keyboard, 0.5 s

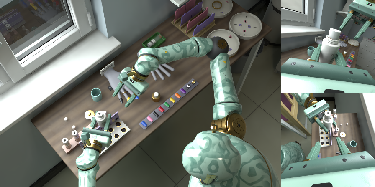R -118 1200 639, -53 77 -37, -73 -19 65, 54. L -197 1259 593, 22 5 97, 98 0 -22, 41. Base. Camera 2164, -3 88 48, 100 4 0

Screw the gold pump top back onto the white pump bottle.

R> d42 f37 w36 i14 q14 l5 L> x10
